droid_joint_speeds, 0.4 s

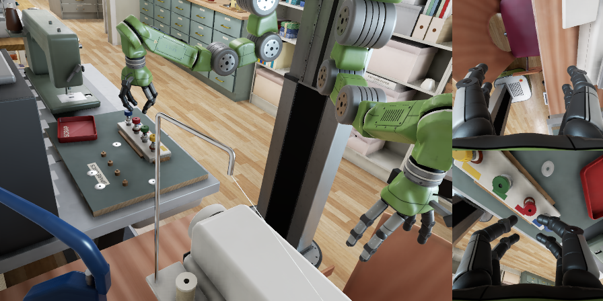R joints 11 -20 82 51 99 163 140, 449 -301 135, -11 -10 -99, 67 -74 0, 31, tips 18 -23 147, 18 23 147, -18 23 147, -18 -23 147. L joints 53 -17 92 41 113 156 -136, 332 526 181, 0 0 -100, 96 -28 0, 126, tips 18 74 147, 18 -74 147, -18 -74 147, -18 74 147. Torso joints 676. Base. Camera 904 659 625, -58 -63 -52, -78 61 12

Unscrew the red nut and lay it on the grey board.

[0.03, 0.06, -0.05, -0.06, 0.07, 0.00, 0.51, 0.76, 0.000, 0.000, 0.000, 0.000, 0.000, 0.000, 0.000, 0.000, 0.000, 0.000, 0.000, 0.000, 0.00, 0.01, 0.01, 0.00, -0.04, 0.04, -0.04, 0.00, 0.000, 0.000, 0.000, 0.000, 0.000, 0.000, 0.000, 0.000, 0.000, 0.000, 0.000, 0.000, -0.007, 0.000, 0.000, 0.000]
